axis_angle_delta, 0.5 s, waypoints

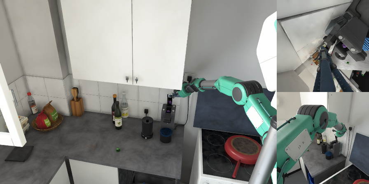R 954 591 336, 43 61 -67, -7 -71 -70, 2. Camera -631 511 1284, 84 19 -50, 22 -98 0

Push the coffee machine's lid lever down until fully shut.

position: -6.8 0.6 -2.5; rotation: -0.86 0.50 -0.09 2.1; gripper: 0.0
